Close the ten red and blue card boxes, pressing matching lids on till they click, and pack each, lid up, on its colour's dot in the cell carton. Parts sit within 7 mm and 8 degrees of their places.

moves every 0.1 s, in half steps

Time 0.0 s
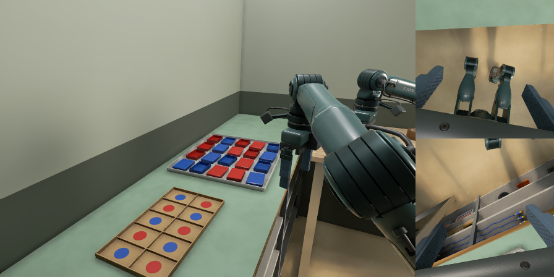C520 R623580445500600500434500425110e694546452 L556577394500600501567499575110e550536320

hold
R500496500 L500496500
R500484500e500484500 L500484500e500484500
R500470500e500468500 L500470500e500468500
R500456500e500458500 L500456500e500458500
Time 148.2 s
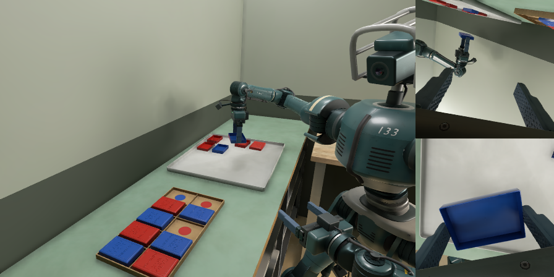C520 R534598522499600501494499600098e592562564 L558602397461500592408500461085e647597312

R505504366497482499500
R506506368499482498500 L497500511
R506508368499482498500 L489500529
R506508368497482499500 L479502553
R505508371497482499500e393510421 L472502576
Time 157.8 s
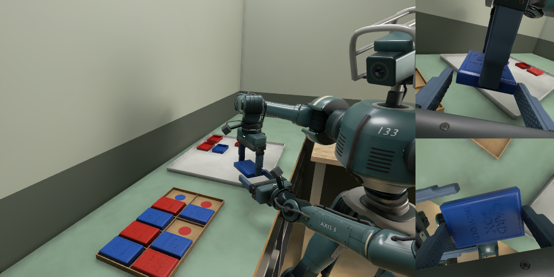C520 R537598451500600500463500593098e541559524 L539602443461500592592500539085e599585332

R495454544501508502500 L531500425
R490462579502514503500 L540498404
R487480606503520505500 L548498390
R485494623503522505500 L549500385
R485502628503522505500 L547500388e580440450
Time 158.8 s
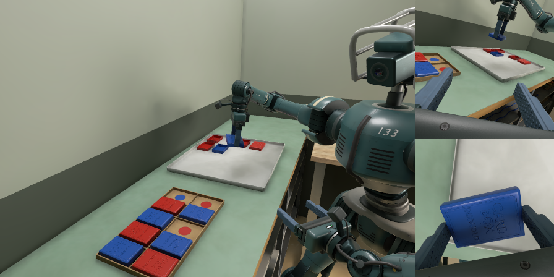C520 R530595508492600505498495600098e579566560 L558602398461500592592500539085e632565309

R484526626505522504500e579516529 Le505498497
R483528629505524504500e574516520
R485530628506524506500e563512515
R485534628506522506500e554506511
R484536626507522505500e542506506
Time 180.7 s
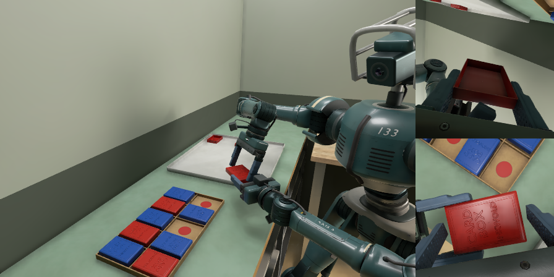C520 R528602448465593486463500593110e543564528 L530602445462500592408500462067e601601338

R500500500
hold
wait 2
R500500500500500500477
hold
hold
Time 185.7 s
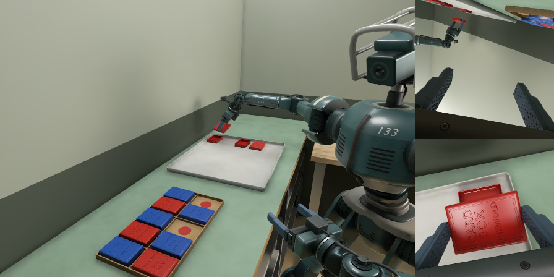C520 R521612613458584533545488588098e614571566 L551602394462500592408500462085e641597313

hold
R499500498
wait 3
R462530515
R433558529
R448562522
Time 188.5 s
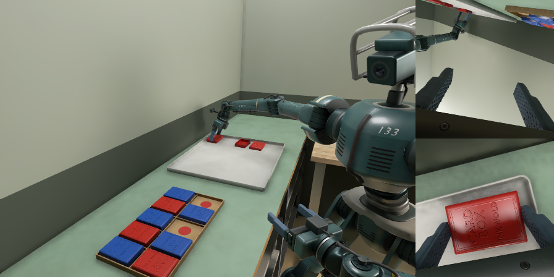C520 R510633620466593516544500590098e584570562 L551601394462500592408500462085e641597313

R500518500
hold
hold
L498500501
R501510502
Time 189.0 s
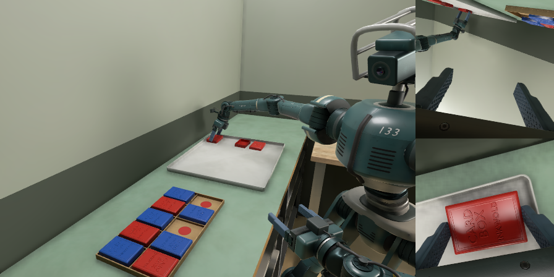C520 R510633620466593516544501590098e584570562 L551602394462500592408500462085e641597313

R500488500
R500460496501498497500
R497436474500488500500
R497430451500478500500
R495442418500470500500e555510512
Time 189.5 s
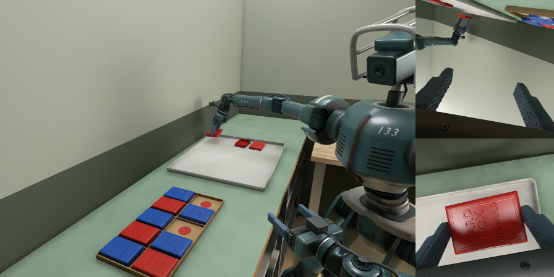C520 R510620612465593513533499594098e590570564 L551601394462500592408500462085e641597313

R494458388500466500500e553518512
R494470372498464501500
R494478368497462499500
R493488366497462499500
R493492366497462499500e510504501
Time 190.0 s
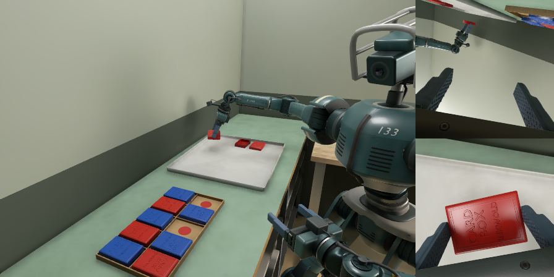C520 R508613578463593501500499600098e602572566 L551602394462500592408500462085e641597313

R495496365497462499500e500506500
R495498365497462499500e493500499
R495502362497462499500e483496498
R495502362497462499500e476494498
R495502365497462499500e468494495
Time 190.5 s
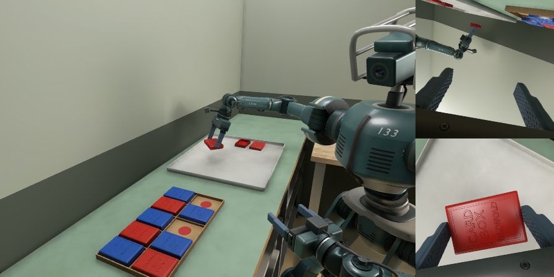C520 R507612542465593488466499594098e599572566 L551602394462500592408500462085e641597313

R497504369499462498500e457494492
R496506367500462500500
R497508369498462501500
R498506370497462499500
R498506370499464498500
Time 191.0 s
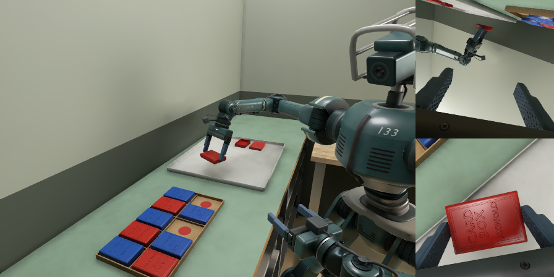C520 R506614510471593477438499578098e585569562 L551602394462500592408500462085e641597313

R496508367500464500500
R498508370500464500500
R498508379498464501500
R499508388498468501500e431482452
R498508407498474501500
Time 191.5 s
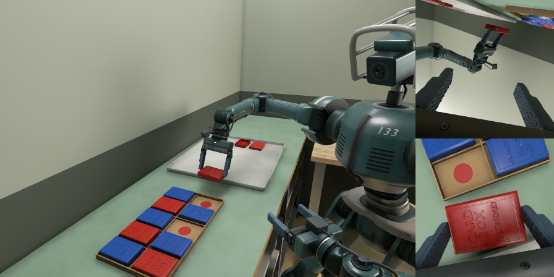C520 R506616473481593469414499551098e563564551 L551601394462500592408500462085e641597313

R498504428500478500500 L500500500
R500504447500484500500
R499502466498490501500
R500500484
R500500496
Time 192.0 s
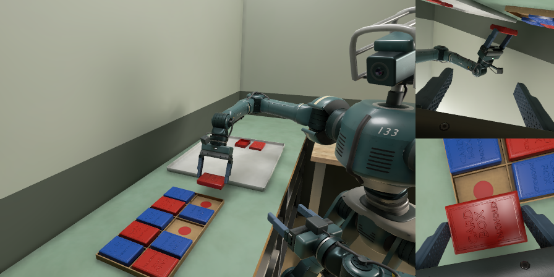C520 R506617463484593466409499542098e555563544 L551601394462500592408500462085e641597313

hold
hold
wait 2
R493504483
R483510466
R478518453
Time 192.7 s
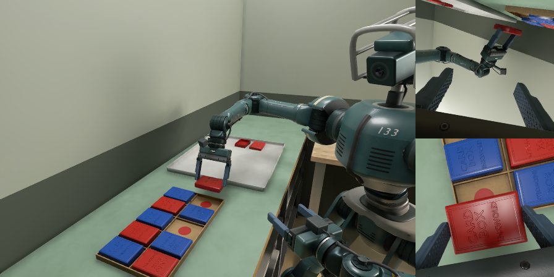C520 R503619458484593466409500542098e552562541 L551602394462500592408500462085e641597313

R477526451
R483536461500500500500
R489544476
R494542490
R499534498
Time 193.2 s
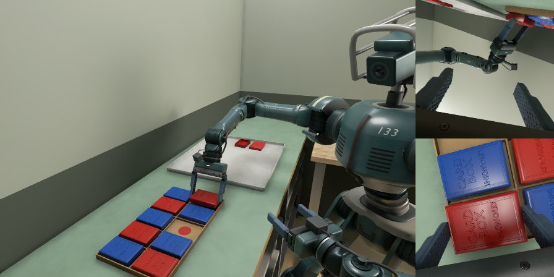C520 R499629451484593467409500542098e546565532 L551601394462500592408500462085e641597313

R501526502
R500516500
hold
hold
R500502500500500500510
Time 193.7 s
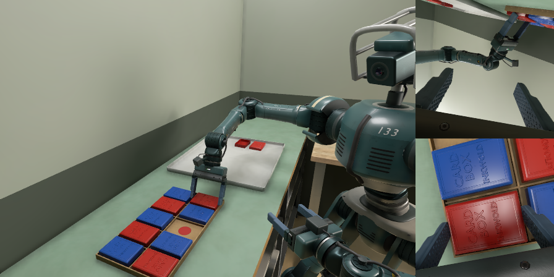C520 R500632451485593466409500542098e546566532 L551601394462500592408500462085e641597313

R500502500500500500505
hold
hold
R498498501
R498482501
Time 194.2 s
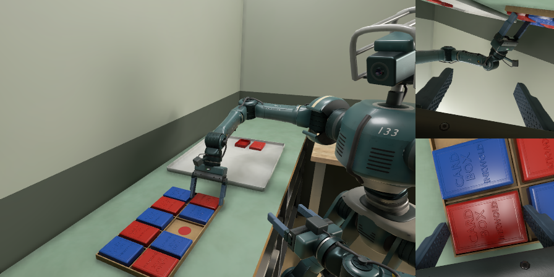C520 R500631451485593466409500542103e546566532 L551602394462500592408500462085e641597313

R503460505503504501500e506480506 Le500500500
R514450529504514500500e518474524
R527450556505522497500
R541458585504530495500
R551470607506536494500
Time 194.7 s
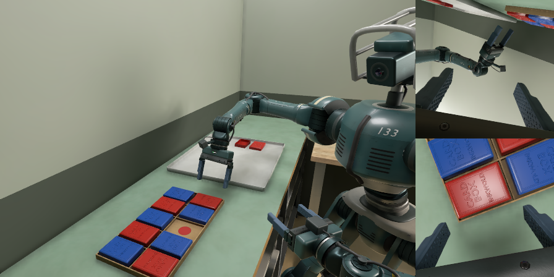C520 R507620465481594473419500558103e553562542 L551601394462500592408500462085e641597313

R557482617508536493500
R559488616508536493500
R559492616508538493500
R557496617507538492500
R557498617505536493500
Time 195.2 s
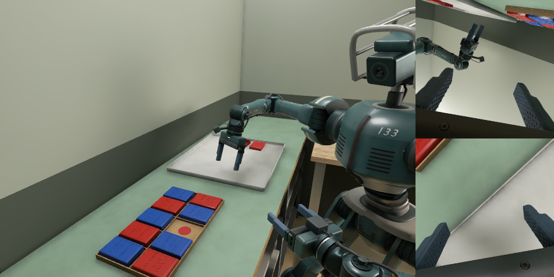C520 R521617494479597485441500581103e579568560 L551601394462500592408500462085e641597313

R559500616505536493500
R562502617506536490500e611530525
R560504618506536490500e606534513
R560504618504538491500
R560504618504538491500
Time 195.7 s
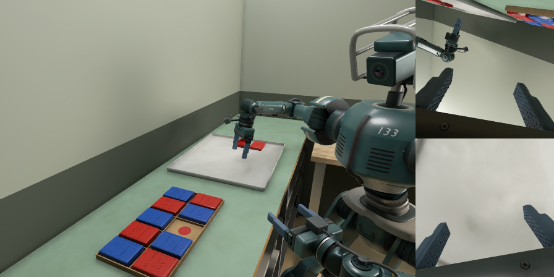C520 R539617528483599496476500597103e610576566 L551601394462500592408500462085e641597313

R562506617503536489500e592514492
R562506617501536490500e586516486
R560506618502538492500e573506484
R562508617501538490500e565500484
R561508612500536491500e553500484
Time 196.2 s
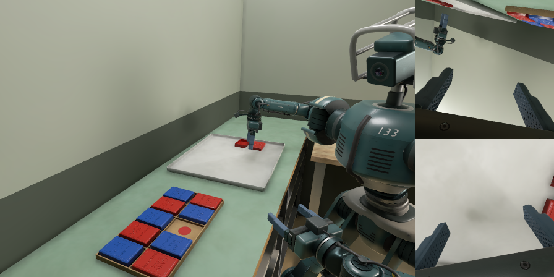C520 R556619560492600500511500599103e632578562 L551602394462500592408500462085e641597313

R561508615500536491500e540498486
R557510608500534491500e529494490
R554510598500532491500e519492494
R546506584501528493500e511496496
R536504567502522495500
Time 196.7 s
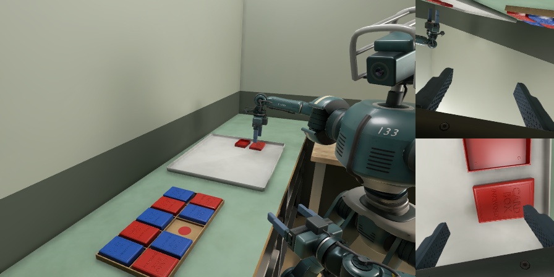C520 R570621586499600500539500592103e640578560 L551601394462500592408500462085e641597313

R524504546500516496500
R517504530499510498500
R508502514
hold
hold
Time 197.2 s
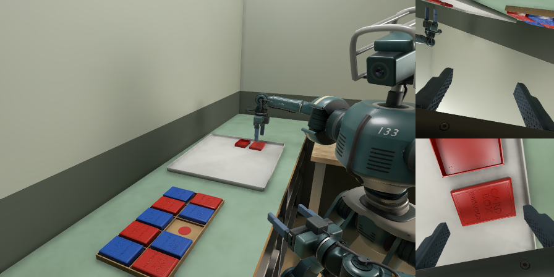C520 R573622591500600500545500589103e640577560 L551602394462500592408500462085e641597313

R495518503502500499507
R492538507
R494546506
R497544502e495520498
R498534501
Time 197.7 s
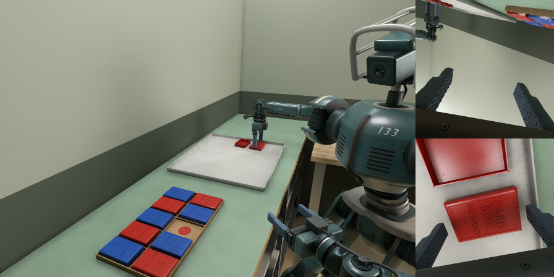C520 R571631592500600500545500589110e639579560 L551601394462500592408500462085e641597313

R500524500
hold
R500502500
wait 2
R500500500500500500477
hold
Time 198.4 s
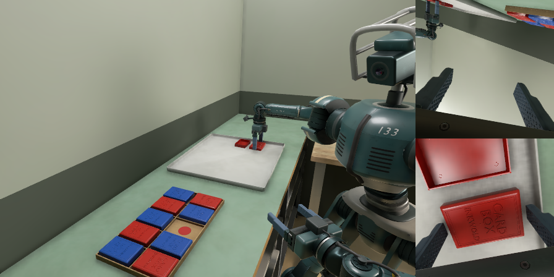C520 R571634592500600500545500589105e639580560 L551601394462500592408500462085e641597313

hold
hold
hold
hold
R500490500
R500472500
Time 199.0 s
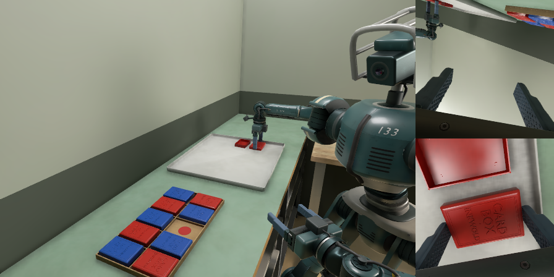C520 R571634592500600500545500589098e639580560 L551601394462500592408500462085e641597313

R497452499504502502500
R495434503509502504500e507482501
R482426508513502506500e498484504
R461428513517502509500e483482510
R446446514518502508500e467484514
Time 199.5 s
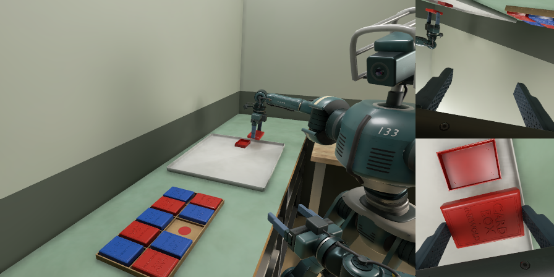C520 R567616594495599510547493588098e638575561 L551601394462500592408500462085e641597313

R444476515515502506500
R451494514510502506500
R465502511507502505500
R480502505
R492500502503500501500
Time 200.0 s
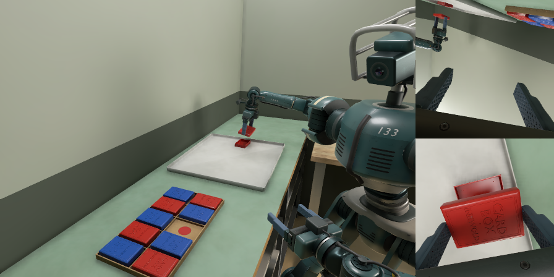C520 R556613597491598519549487586098e630573564 L551602394462500592408500462085e641597313

R498500501
hold
hold
R488530507
R477558513500498500500e483516503
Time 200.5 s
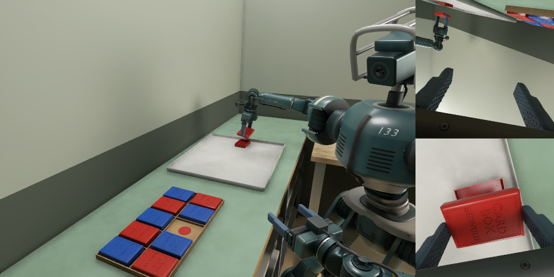C520 R555615597491598520549487586098e629574564 L551601394462500592408500462085e641597313

R481564511e485520502
R493554504
R500536500
R501522502
R498510505
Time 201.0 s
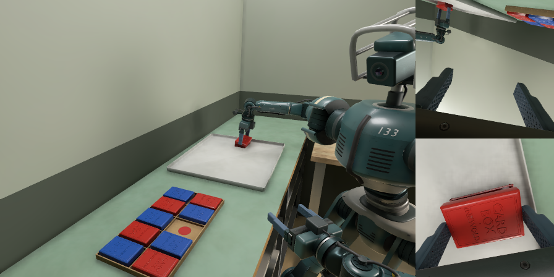C520 R552628599491598520548487587098e628577564 L551601394462500592408500462085e641597313

R498504508
R497500511
R496500514497500499500
R497504511488500495500
R497510506481500490500
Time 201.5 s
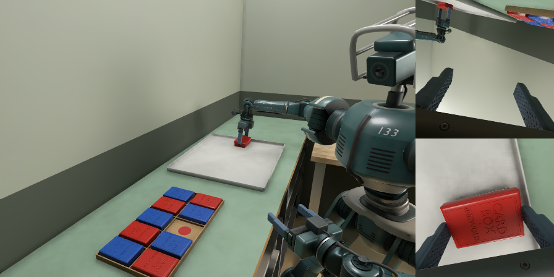C520 R551629602494599513548491588098e624576565 L551601394462500592408500462085e641597313

R499514503477500488500
R500514500477500488500
R500510500
R500506500496500498500
hold
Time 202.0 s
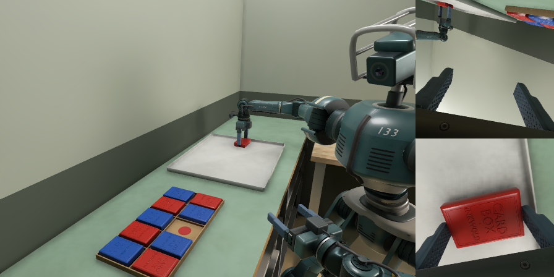C520 R551632602501600500547499588098e616575566 L551601394462500592408500462085e641597313

hold
R500506500e497512499
R500514500e497512499
R501518502
R501522502
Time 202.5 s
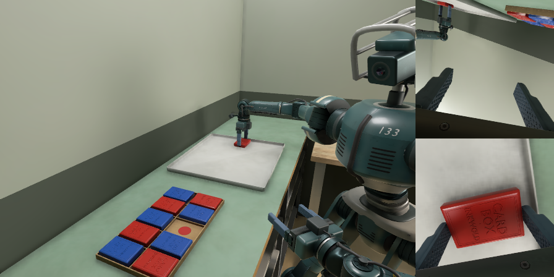C520 R551633602500600501547499588098e616577566 L551601393462500592408500462085e641597313

R501524502
hold
hold
R501492502
R501460497
R493436479500492500500
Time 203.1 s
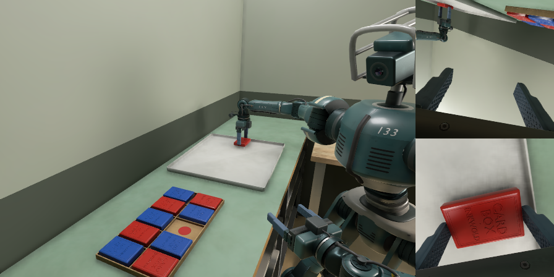C520 R551631602500600500547499588098e617575566 L551602394462500592408500462085e641597313

R485432453500482500500e503490501
R472446426500476500500e498496501
R463460402500472500500e496500500
R460472389499472498500
R457478384497470499500e479480503
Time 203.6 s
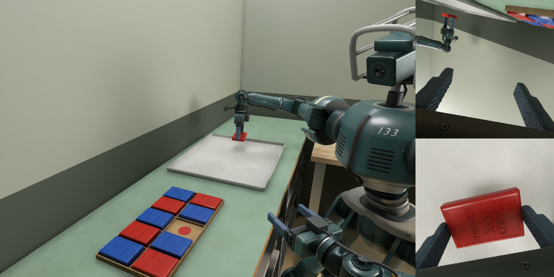C520 R543616581500600502527498596098e616574566 L551601394462500592408500462085e641597313

R456486382497470499500e470476503
R457490380497470499500e460486502
R457492380498470501500e444492499
R457494380500470500500e439490498
R458498381500468500500e430490494
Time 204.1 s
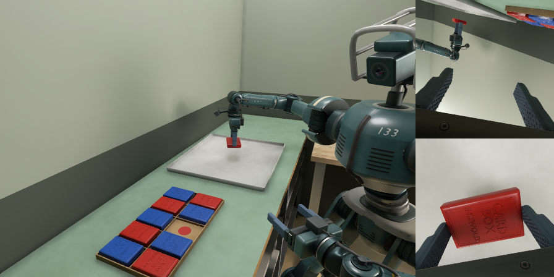C520 R532613548500600501498499600098e603569566 L551601394462500592408500462085e641597313

R457498384497470499500e424494488
R457498384497470499500
R459500383500470500500
R458502381500470500500
R458502381498470501500
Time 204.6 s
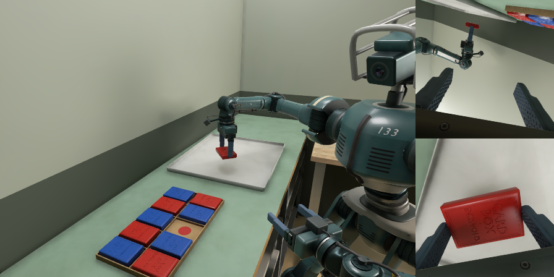C520 R520613516501600501470499595098e579566560 L551601394462500592408500462085e641597313

R459502383498470501500
R459504383498472501500
R457504384500472500500
R457504384500470500500e415490424
R459506383498470501500e424486419
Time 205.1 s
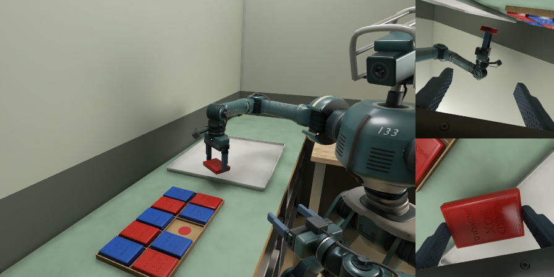C520 R509614484501600501444499583098e554564543 L551602394462500592408500462085e641597313

R460504385499470503500e428494410
R457504384501470502500e437496405
R458508381498470501500 Le499496498
R458506386498470501500
R459506387498470501500
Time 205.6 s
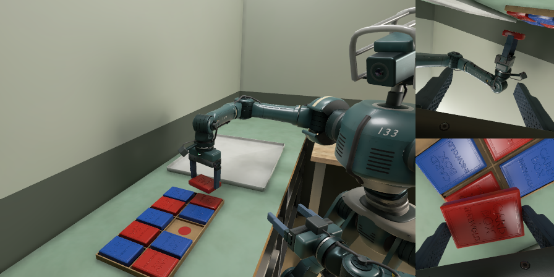C520 R498616452501600501423500564098e537562515 L551601394462500592408499462085e641596313

R459508392499472503500
R462508400501476502500
R470506418501480502500
R475504436499482503500
R481502458498488501500
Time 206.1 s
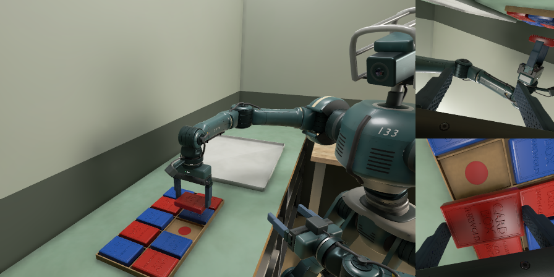C520 R489618427500600501411499545098e532564487 L551602394462500592408500462085e641596313

R489502472498492501500
R495500487
hold
hold
hold
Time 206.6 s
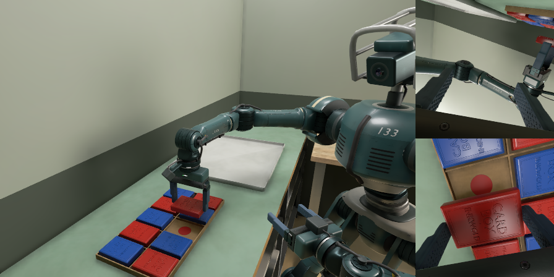C520 R487618423500600500409499542098e533564483 L551601394462500592408500462085e641596313

R490510483
R483522466
R485538465
R488548475
R492550486
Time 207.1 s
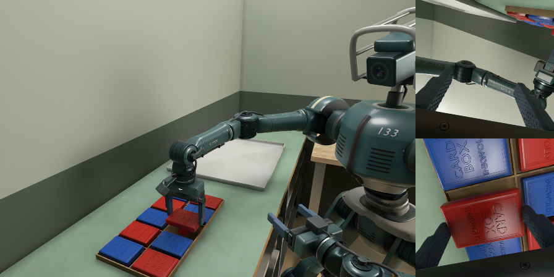C520 R484627416500600501409500542098e534568472 L551602394462500592408500462085e641597313

R497544495
R498530501
R500518500
R500508500
hold
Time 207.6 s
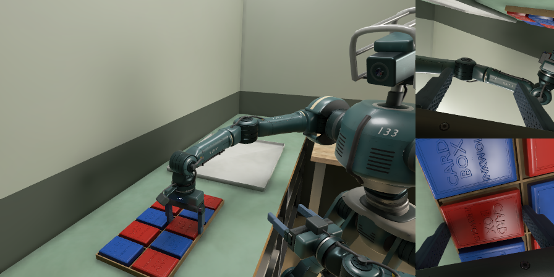C520 R484633416500600500409500542098e535572471 L551601394462500592408500462085e641596313

hold
R500502500500500500510
R500502500500500500505
hold
hold
R500490500
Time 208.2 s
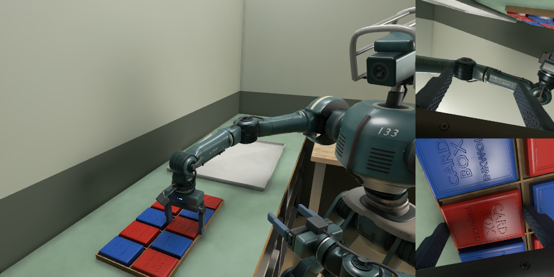C520 R484633416500600500409500542103e535572471 L551601394462500592408500462085e641597313

R500474500
R501450502
R502430503
R510414513
R523404524
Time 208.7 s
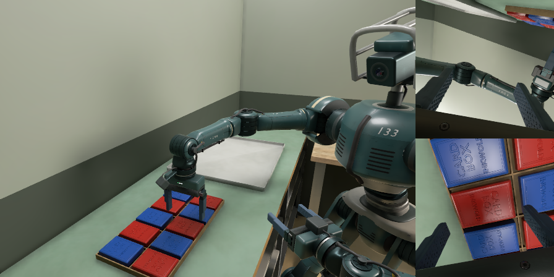C520 R484621417499600500409499542103e534564474 L551601394462500592408500462085e641597313

R540406542
R556422558
R567442573
R576464581501500497500
R581480585
